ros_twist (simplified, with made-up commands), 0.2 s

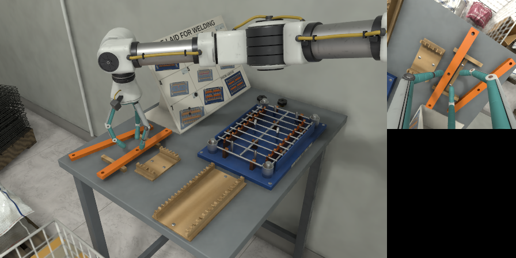R 616 -622 50, 0 -1 -100, 74 -67 0, 47, tips 0 -30 200, 26 15 200, -26 15 200. Base. Camera 468 233 640, -3 -84 -55, -100 5 -3

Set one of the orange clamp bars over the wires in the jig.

twist: {linear: {x: -0.005, y: 0.006, z: -0.052}, angular: {x: 0.00, y: 0.00, z: 0.00}}
gripper: {position: 0.047}
thumb: {thumb_x: 0.000, thumb_y: 0.000, thumb_z: 0.000}
index: {index_x: 0.000, index_y: 0.000, index_z: 0.000}
middle: {middle_x: 0.000, middle_y: 0.000, middle_z: 0.000}
cmd_vel: {linear: {x: 0.000, y: 0.000}, angular: {z: 0.00}}
